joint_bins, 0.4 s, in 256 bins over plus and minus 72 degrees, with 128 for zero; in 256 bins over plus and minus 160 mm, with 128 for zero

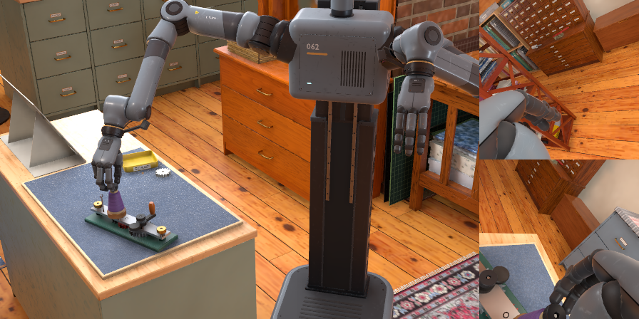R joints -51 98 15 102 91 -16 7, 438 -596 155, -1 0 -100, 100 -7 -1, 27, tips 17 25 123, 25 68 124, 6 68 124, -13 41 63. L joints 45 64 -19 127 60 -98 53, 566 218 444, 0 1 -100, -100 1 0, 96, tips 17 13 122, 29 -106 123, 6 -107 125, -18 -107 121. Torso joints 718. Base. Camera 1977 251 1094, -85 -26 -45, -27 96 -3

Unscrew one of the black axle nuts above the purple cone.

142 108 120 136 55 104 206 73 128 128 128 128 129 128 128 128 128 128 127 129 127 128 128 128 128 128 128 255 128 128 128 128 128 128 128 128 128 128 128 128 129 128 128 128
